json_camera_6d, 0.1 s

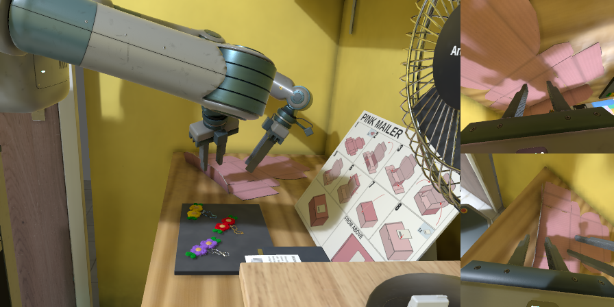R -55 28 1092, -9 67 74, 85 -33 40, 40. L 64 37 1179, -57 78 25, -1 29 -96, 50. Base. Camera 416, 5 -95 -30
{"right": {"position": [-0.055, 0.028, 1.092], "rotation": [-0.513, -0.668, 0.539, 0.854, -0.331, 0.402], "gripper": 0.040}, "left": {"position": [0.064, 0.037, 1.179], "rotation": [0.822, 0.548, 0.154, -0.015, 0.291, -0.957], "gripper": 0.050}, "base": [0.000, 0.000, 0.000]}

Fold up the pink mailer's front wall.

{"right": {"position": [-0.058, 0.047, 1.115], "rotation": [-0.509, -0.669, 0.542, 0.857, -0.335, 0.392], "gripper": 0.040}, "left": {"position": [0.064, 0.037, 1.180], "rotation": [0.822, 0.548, 0.154, -0.014, 0.291, -0.957], "gripper": 0.050}, "base": [0.000, 0.000, 0.000]}
